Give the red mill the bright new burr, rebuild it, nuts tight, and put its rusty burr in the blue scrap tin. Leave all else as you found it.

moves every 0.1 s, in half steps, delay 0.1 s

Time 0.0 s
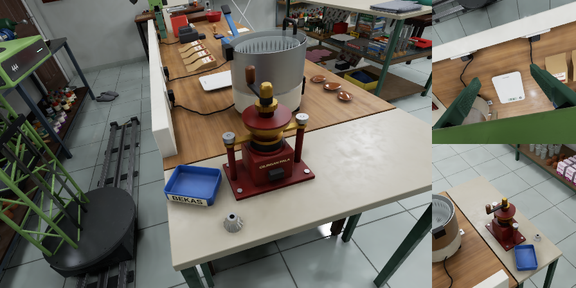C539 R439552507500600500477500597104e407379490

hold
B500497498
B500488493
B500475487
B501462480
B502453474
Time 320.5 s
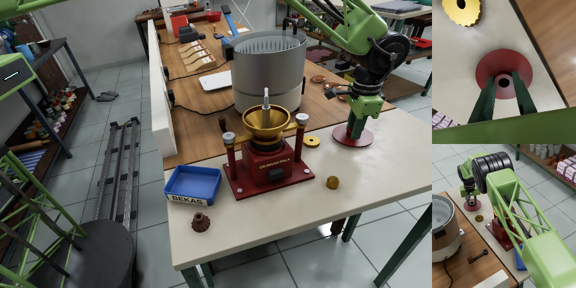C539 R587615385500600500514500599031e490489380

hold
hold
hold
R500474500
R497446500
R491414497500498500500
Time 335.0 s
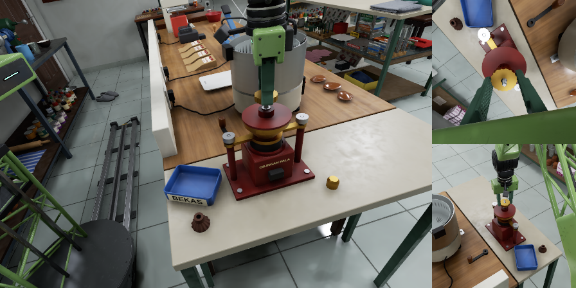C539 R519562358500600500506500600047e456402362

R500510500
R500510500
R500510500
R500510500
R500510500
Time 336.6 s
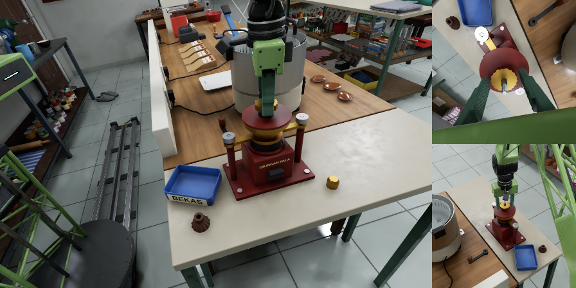C539 R519564358500600500506500600059e457403362

R497428503
R496436507500502500500
R487456523499508501500
R473476543500516500500
R461504565500532500500
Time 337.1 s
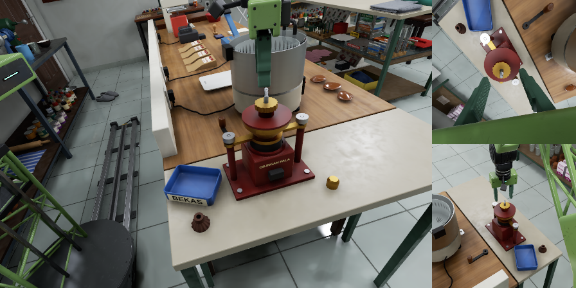C539 R516550363500600500512500599059e449393366

R453530576500544500481
R453552576500552500500
R458566571500554500500
R465578560501556501500
R468588552501556501500
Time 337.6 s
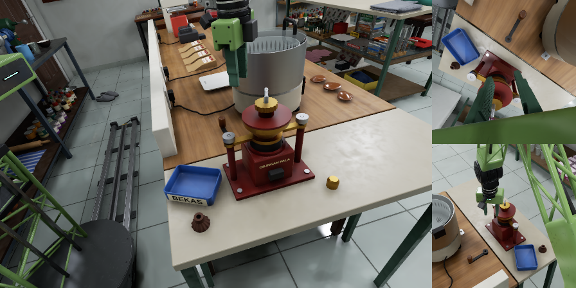C539 R505564382500600500556500583040e453398379

R473594543500556500500
R477598536500556500500
R483602530500556500500
R485604522500554500500
R489604514500550500500
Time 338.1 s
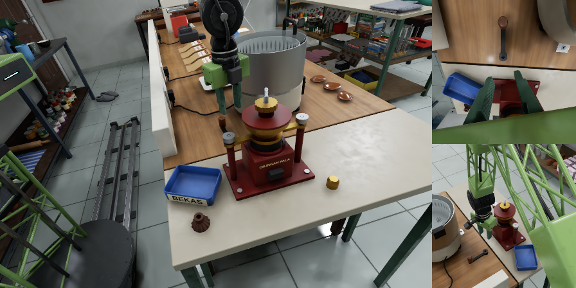C539 R499591391500600500590500544040e466417388

R493600510501544499500
R497584506501528499500
R500560503500512500500
R500530500500504500500
R500510500
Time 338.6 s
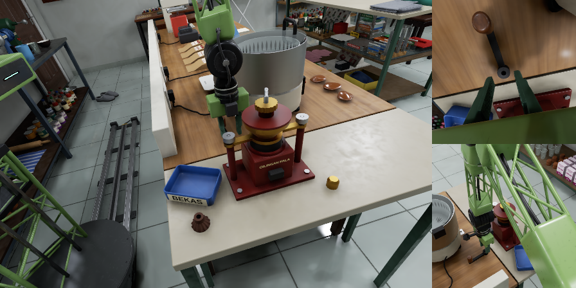C539 R498610393500600500597500523040e474434390

R500500500
hold
R500502500500498500500
R500514500500490500500
R500528500500484500500
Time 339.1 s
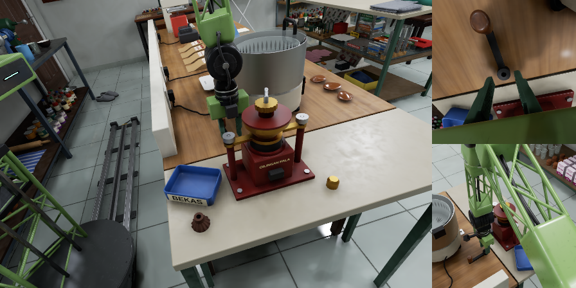C539 R498611393500600500597500526040e475435390

R500536500500488500500
R497530500
R499516499
R500506500
hold
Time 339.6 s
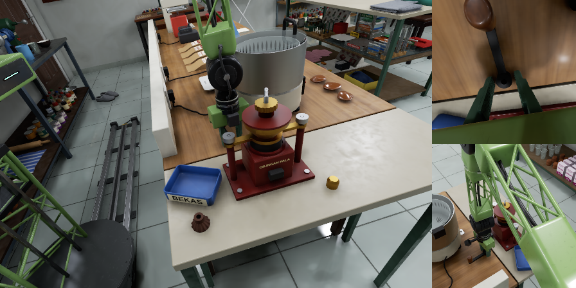C539 R498617393500600500595500531040e477440390

R500500500500500500478
R500500500
hold
hold
hold
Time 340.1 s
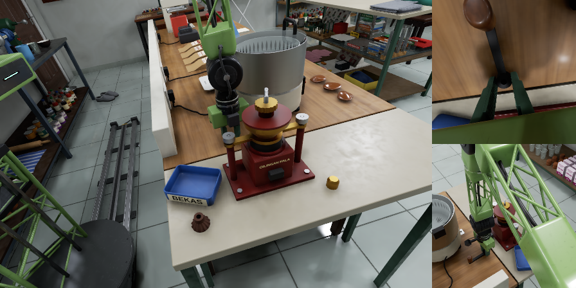C539 R498618393500600500595500531027e477441390

hold
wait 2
R500474500
R500446500
R500416497500502500500
R503400494
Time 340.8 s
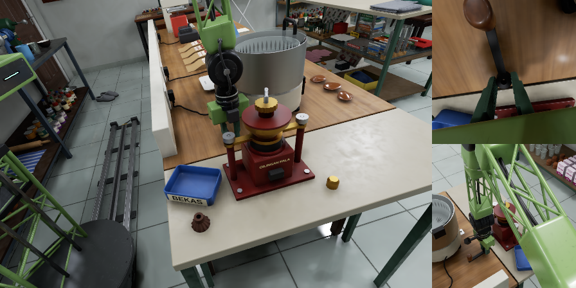C539 R498610393500600500595500531027e473431390

R508392491500502500500
R510392487500504500500
R512396481
R515396476501504501500
R519398468501504501500
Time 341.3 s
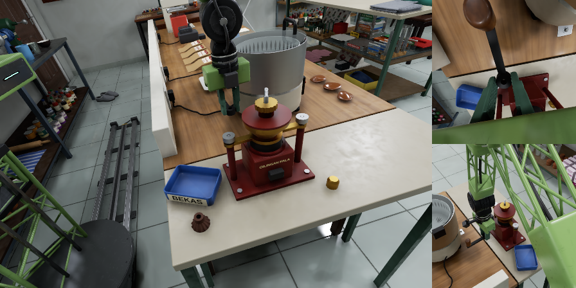C539 R501582389500600500596500528027e460408384

R524404460500504500500
R531410452500504500500
R537418444500504500500
R542432432500504500500
R547446424
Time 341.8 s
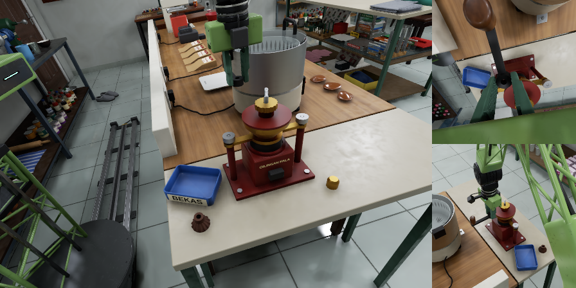C539 R508558376500600500597500525027e450394373

R549466422500502500500
R546484425500502500500
R532504448500502500500
R518514473
R507512490
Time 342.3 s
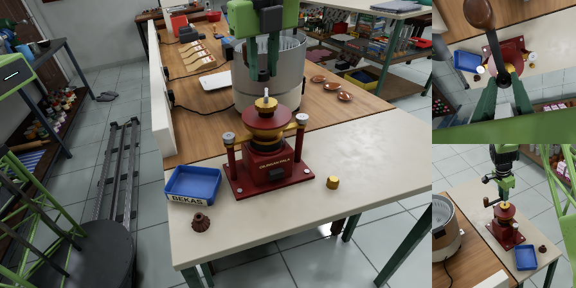C539 R519553359500600500597500523027e451396363

hold
R500500500
hold
hold
R500504500
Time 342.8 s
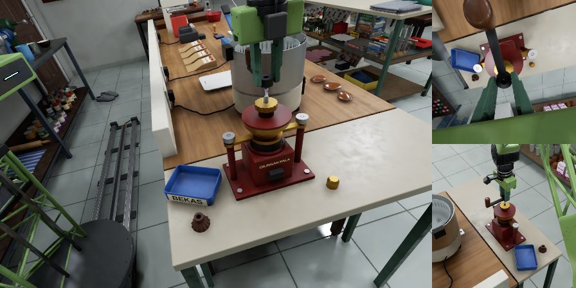C539 R519554358500600500597500523027e452397363

R500508500
R500510500
R500508500
R500508500
R500510500
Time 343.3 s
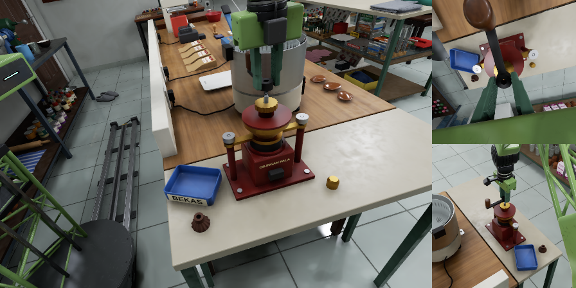C539 R519556358500600500597500523027e453398362

R500512500
R500510500
R500510500
R499510501
R499510501
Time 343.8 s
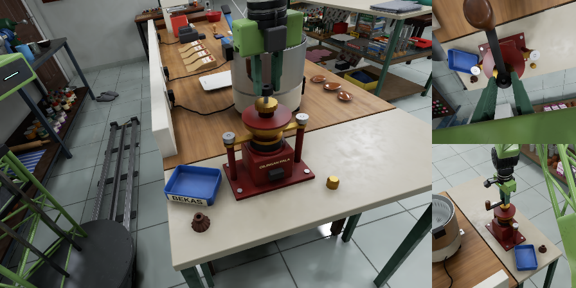C539 R519559358500600500597500523027e455400362

R500508500
R500508500
R500510500
R500510500
R500510500
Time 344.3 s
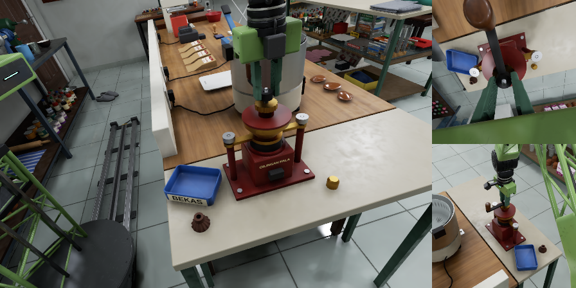C539 R519562358500600500597500523027e456402362

R500508500
R500508500
R500506500
hold
hold
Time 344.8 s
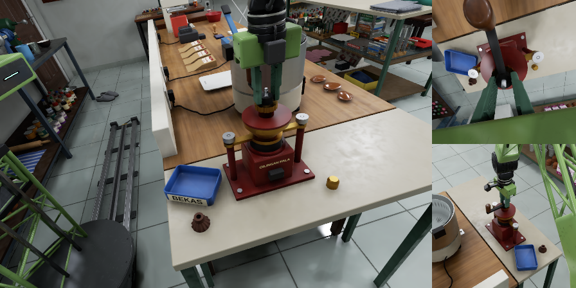C539 R519564358500600500597500523027e457403362

R500502500500500500513
hold
hold
hold
hold
hold
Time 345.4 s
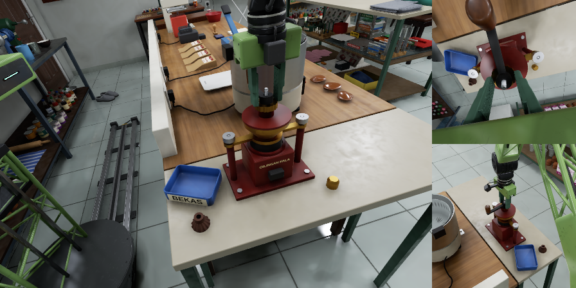C539 R519564358500600500597500523040e457403362

R500472500
R500444500
R508428497500496500500
R521432492500488500500
R545442482501470501500
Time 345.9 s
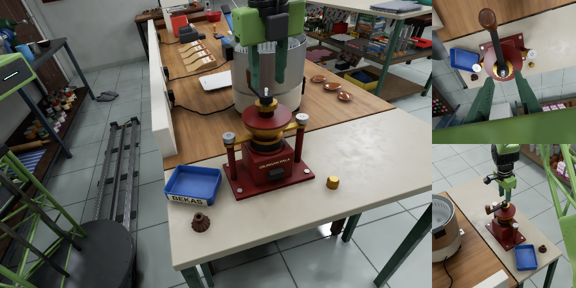C539 R521551357500600500596500527040e451396362

R564452473500452500496
R581478466500440500500
R585504465500434500500
R578532467500430500500
R568554471500428500500
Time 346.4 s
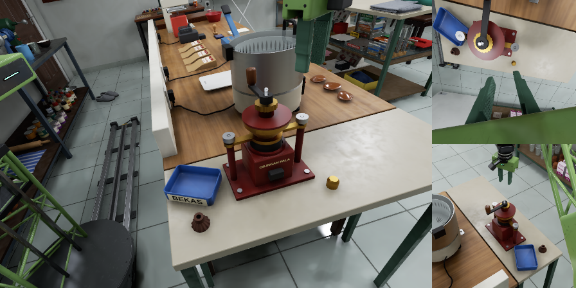C539 R541547349500600500568500573036e458404357

R557572477500430500500
R548582482500430497500
R535588486500430497500
R528592488499428499500
R521594489500428500500
